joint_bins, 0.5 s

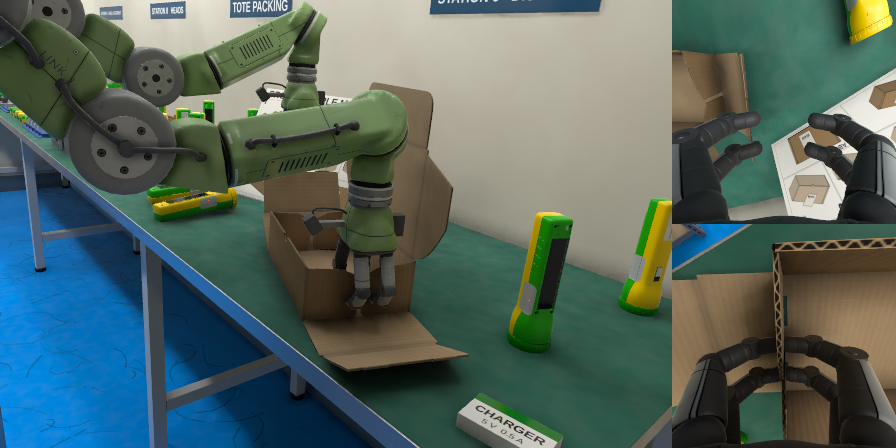R joints -10 -6 37 69 137 123 58, 479 -126 23, 0 -1 -100, 0 100 -1, 0, tips 18 -8 129, 18 6 129, -18 7 130, -18 -8 130. L joints 12 -10 58 69 111 159 8, 481 284 156, 0 -1 -100, 0 100 -1, 47, tips 18 31 131, 18 -31 131, -18 -31 131, -18 31 131. Torso joints 769. Base. Camera 222 -737 355, 31 90 -31, 95 -30 7

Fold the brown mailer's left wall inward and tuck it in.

128 128 128 128 128 128 128 0 128 128 128 128 128 128 128 128 128 128 128 128 142 151 64 148 173 74 159 94 128 128 128 128 128 128 128 128 128 128 128 128 128 128 128 128
